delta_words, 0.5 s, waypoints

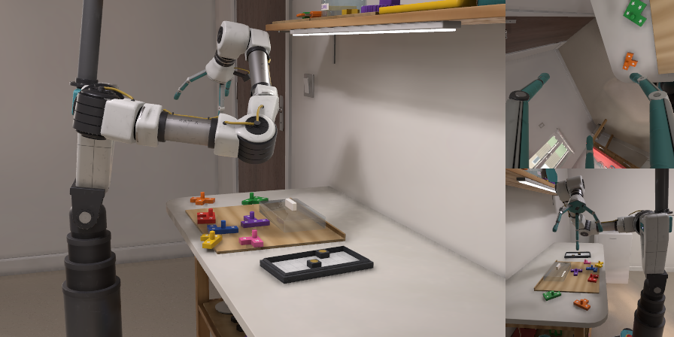R -143 196 1969, -30 72 63, -61 36 -71, 175, tips 0 -96 200, 83 48 200, -83 48 200. Camera 506, 0 19 98, 100 1 0

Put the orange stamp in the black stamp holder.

R left 40 down 105 away 28 tipnear 31 cw 23 tipleft 2
